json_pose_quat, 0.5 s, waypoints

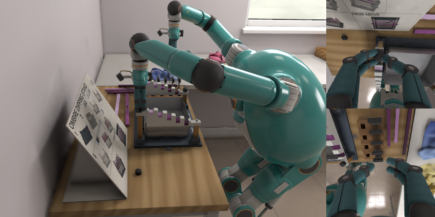R 394 -350 228, 0 0 -100, 1 -100 0, 27, tips 0 -23 145, 12 21 147, -12 21 147. L 565 122 171, 1 3 -100, 1 -100 -3, 9, tips 0 12 143, 12 -15 147, -12 -13 146. Base. Camera 562 1111 648, -8 -89 -44, -100 7 3
{"right": {"position": [0.394, -0.350, 0.228], "rotation": [0.002, 1.000, 0.003, -0.002], "gripper": 0.027, "thumb": [0.000, -0.023, 0.145], "index": [0.012, 0.021, 0.147], "middle": [-0.012, 0.021, 0.147]}, "left": {"position": [0.565, 0.122, 0.171], "rotation": [0.014, -1.000, -0.005, -0.005], "gripper": 0.009, "thumb": [0.000, 0.012, 0.143], "index": [0.012, -0.015, 0.147], "middle": [-0.012, -0.013, 0.146]}, "base": [0.000, 0.000, 0.000]}

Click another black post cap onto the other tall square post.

{"right": {"thumb": [0.000, -0.022, 0.145], "middle": [-0.012, 0.021, 0.146]}, "left": {"position": [0.565, 0.121, 0.169], "gripper": 0.003, "thumb": [0.000, 0.013, 0.143], "index": [0.012, -0.016, 0.147], "middle": [-0.012, -0.014, 0.146]}}
